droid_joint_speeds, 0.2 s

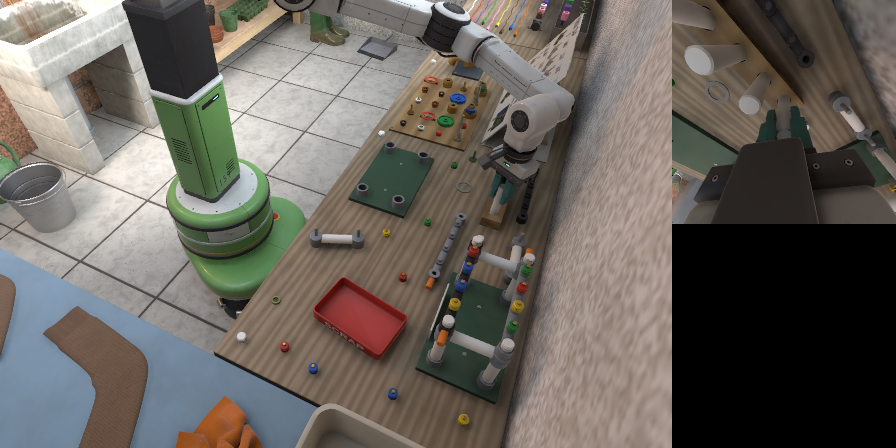R joints -26 75 90 60 -78 -83 -94, 920 -82 88, -1 0 -100, 86 -50 -1, 20. Torso joints 505. Base. Camera 895 -963 837, -29 61 -74, 90 43 1

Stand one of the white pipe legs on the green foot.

[-0.01, 0.02, -0.01, 0.04, -0.01, -0.03, -0.02, 0.84, 0.000, 0.000, 0.000, 0.00]
